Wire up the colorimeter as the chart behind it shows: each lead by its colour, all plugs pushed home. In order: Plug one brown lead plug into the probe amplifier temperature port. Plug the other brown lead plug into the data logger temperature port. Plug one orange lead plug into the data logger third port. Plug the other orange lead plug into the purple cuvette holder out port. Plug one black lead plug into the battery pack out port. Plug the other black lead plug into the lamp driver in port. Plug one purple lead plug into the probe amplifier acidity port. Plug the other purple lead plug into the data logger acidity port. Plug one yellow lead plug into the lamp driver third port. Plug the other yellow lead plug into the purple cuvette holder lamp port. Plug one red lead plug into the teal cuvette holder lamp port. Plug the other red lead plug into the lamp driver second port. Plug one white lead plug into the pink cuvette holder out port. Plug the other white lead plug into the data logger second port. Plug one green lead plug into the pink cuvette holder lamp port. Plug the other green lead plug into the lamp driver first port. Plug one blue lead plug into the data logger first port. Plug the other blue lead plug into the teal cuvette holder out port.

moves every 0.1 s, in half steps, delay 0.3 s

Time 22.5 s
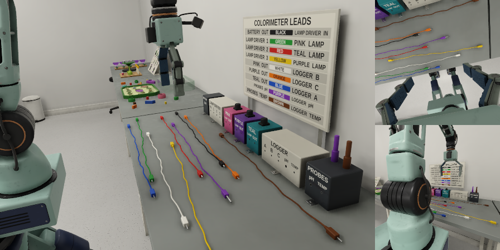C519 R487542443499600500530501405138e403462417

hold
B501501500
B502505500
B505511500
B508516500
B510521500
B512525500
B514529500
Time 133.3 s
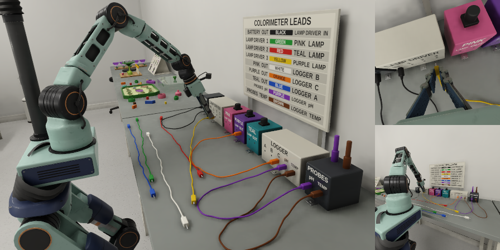C519 R517605583540591512527500404013e433491530

R512502497
R515504495
R517502495
R518502497
R517502501
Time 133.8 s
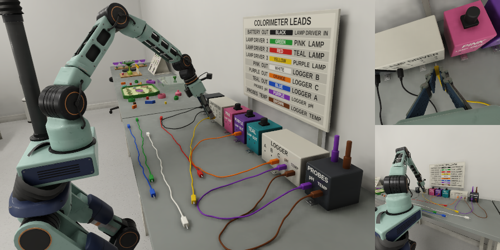C519 R518605582540591512527500404013e433491529

R516500504
R514500504
R511500503501500498500
R509500503
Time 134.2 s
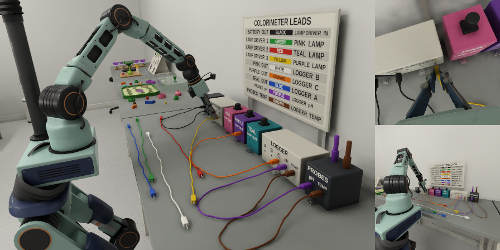C519 R522605582539591512527501404013e436493529

hold
hold
R511500503
R516500504
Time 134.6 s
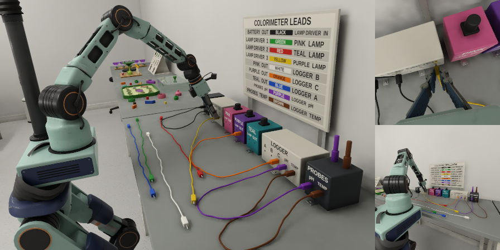C519 R523605582539591511527500404013e437493529

R523500506
R527500507
R523500506
R525500507
hold
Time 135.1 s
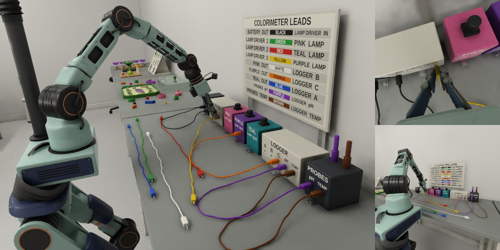C519 R523605582539591511527500404013e438494529

R525498507
hold
hold
R514498504
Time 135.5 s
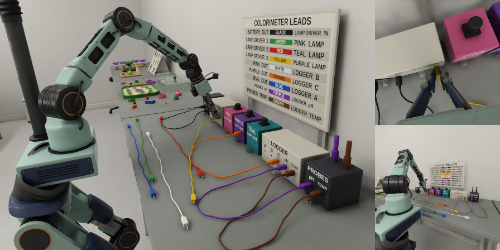C519 R524605583538592511527500404013e439495530

R502498501
R500498500
R500498500501500498517
hold
hold
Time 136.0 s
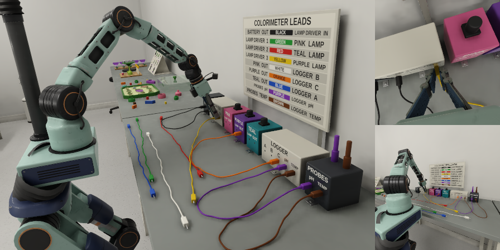C519 R524606582539591512527501404013e438494529

hold
hold
hold
R496492499
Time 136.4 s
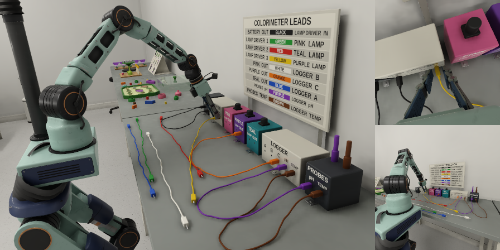C519 R524605582540591512527501404030e437494529

R491482497
R483466491500502500500
R475454480500504500500
R472456460500510500500
R472466440500518500500
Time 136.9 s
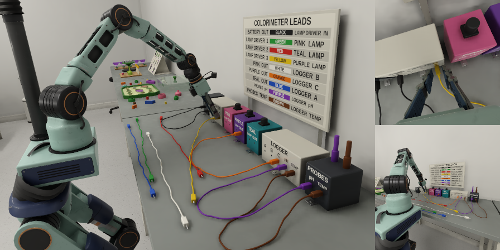C519 R523604582540591512527501404030e436492529

R478482417498528501500
R482496403498534501500
R484504396500536500500
R485504392500536500500
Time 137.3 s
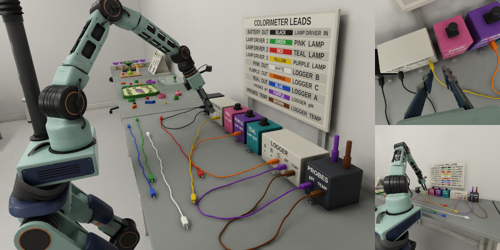C519 R518595576541591510522501402030e429484523

R484504388499536502500
R484506390499538502500
R485506392498538501500
R484504390498538501500
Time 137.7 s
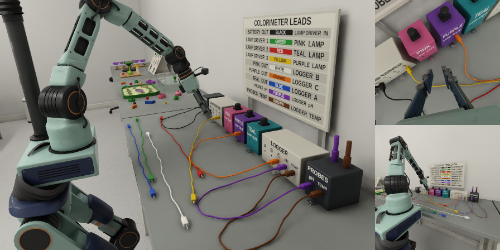C519 R514594554542591500497501400030e422478519

R483504392498536501500
R484504388498538501500e491496497
R482504391498538501500
R483506394498536501500
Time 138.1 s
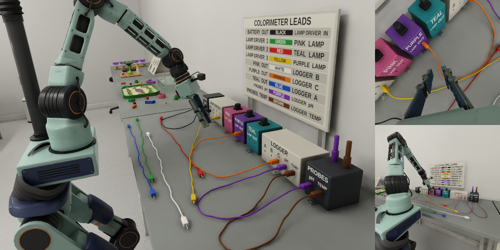C519 R510595527539591487466501406030e419475516

R484506390498536501500
R485504392500536500500
R483504392500536500500
R482504391498536501500
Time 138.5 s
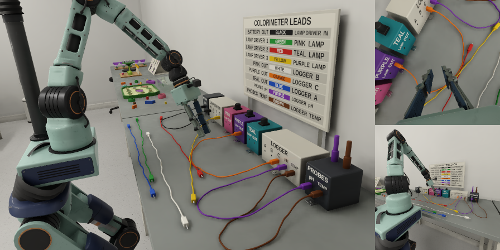C519 R507596506535591477444500417030e418473514

R482504391498538501500
R483504392498538501500
R483504392498536501500
R483504392498536501500
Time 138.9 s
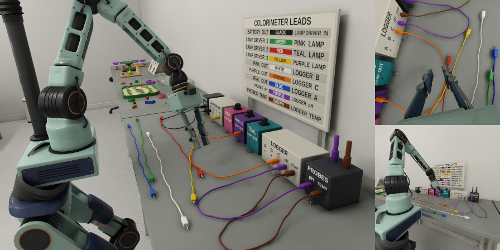C519 R503597479526591468421501438030e422473511

R485506398500536500500
R485512406500536500500
R488520422498534501500
R491526442498530501500
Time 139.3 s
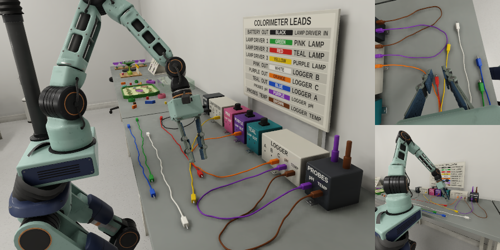C519 R500598455515591461407500463030e429474508

R493530460498526501500
R495530470499522498500
R497522482499516498500
R499512490500510500500
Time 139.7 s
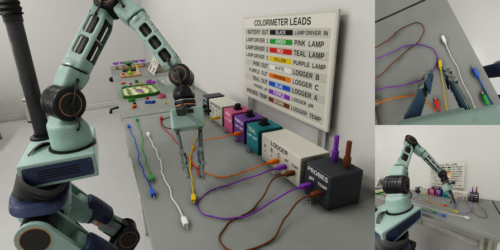C519 R497602438505591459401500488030e441479505

R501504496
hold
hold
hold
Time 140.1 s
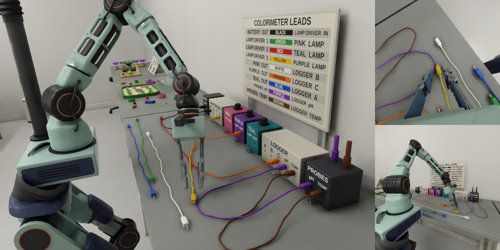C519 R496607433499591458400500501030e448483505

hold
R498506499500498500500
R495514497500496500500
R497522497500496500500
R498528499500496500500
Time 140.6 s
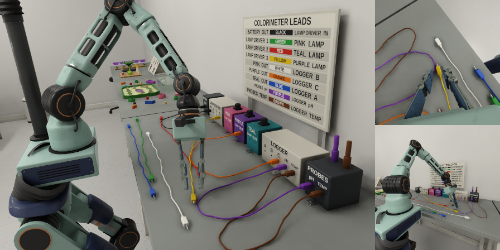C519 R496607433499591458400500501030e448483505

R500524500
R500516500
R500508500
hold
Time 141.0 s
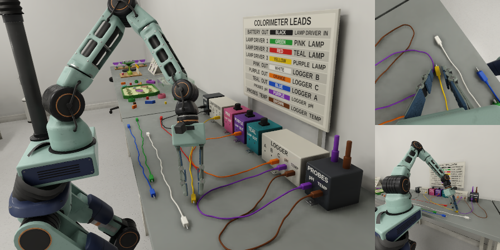C519 R495612432500591458400499498030e451485504

hold
R500500500500500500470
hold
hold
hold
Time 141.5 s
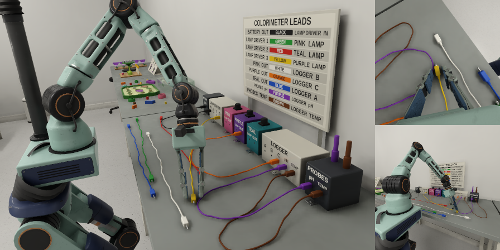C519 R495614432501591458400500498030e452486504

hold
hold
hold
hold
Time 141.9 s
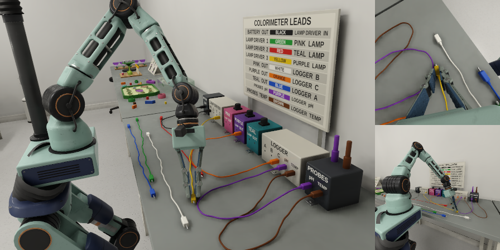C519 R495614432501591458400500498013e452486504

R500490500
R500478500
R501462504500498500500
R503450510500496500500
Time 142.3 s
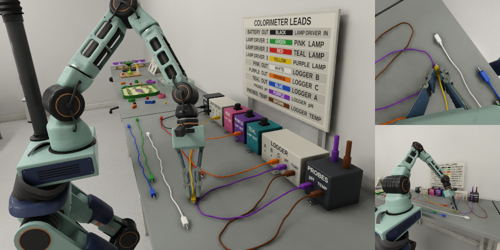C519 R495614432501591458400500498013e452486504

R507452525500488500500
R514462542500480500500
R519476559498472501500
R525488570498466501500
